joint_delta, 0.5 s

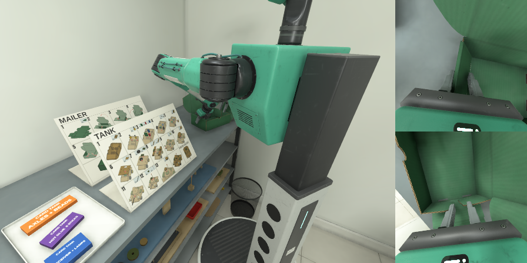R joints 88 36 -112 83 91 -55 -59, 685 -200 81, 15 15 -98, 94 28 19, 29. L joints 90 9 -124 92 53 -65 117, 631 21 45, 52 12 -85, 26 -96 2, 34. Torso joints 732. Base. Camera -410 548 547, 80 -40 -45, -43 -90 3

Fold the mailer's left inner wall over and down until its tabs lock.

R488492497486506500493503 L492495494484506493496487 T499
